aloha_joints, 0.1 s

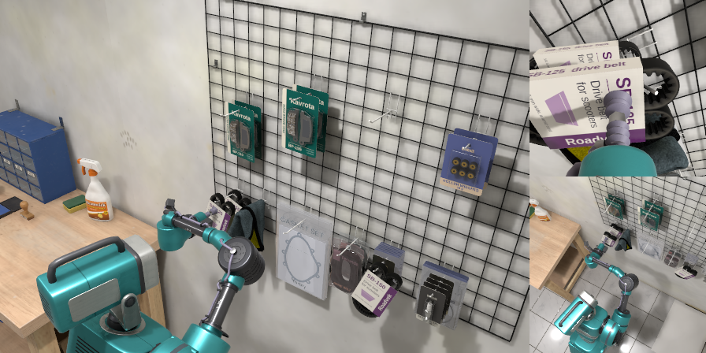R joints 141 -3 -94 89 -147 89 16, 514 127 1216, 100 0 -5, 5 -21 98, 0. Torso joints 434. Camera -406 -743 2042, 70 52 -49, 60 -80 0
[2.458, -0.047, -1.634, 1.546, -2.563, 1.552, 0.274, 0.00, 0.434]

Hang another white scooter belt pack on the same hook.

[2.428, -0.049, -1.650, 1.473, -2.592, 1.484, 0.252, 0.00, 0.434]
